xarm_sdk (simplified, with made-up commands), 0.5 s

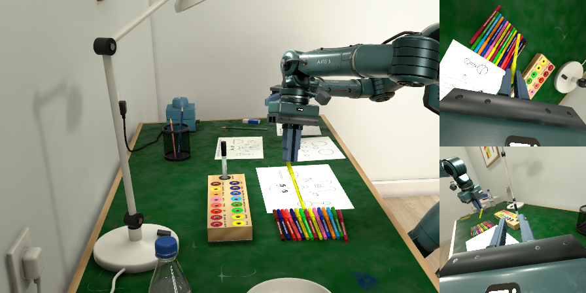R 539 -164 178, 54 84 0, 84 -54 -1, 26. L 524 207 148, 10 32 -94, 87 43 24, 8. Base. Camera 624 1404 594, 5 -94 -33, -100 -3 -4
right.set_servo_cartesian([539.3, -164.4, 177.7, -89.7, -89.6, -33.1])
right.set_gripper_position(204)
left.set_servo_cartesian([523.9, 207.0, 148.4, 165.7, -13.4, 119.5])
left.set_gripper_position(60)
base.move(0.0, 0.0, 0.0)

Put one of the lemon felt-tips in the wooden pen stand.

right.set_servo_cartesian([539.3, -164.3, 177.8, -106.7, -89.6, -16.1])
left.set_servo_cartesian([596.9, 248.1, 213.9, 169.5, 20.0, 140.6])
left.set_gripper_position(3)
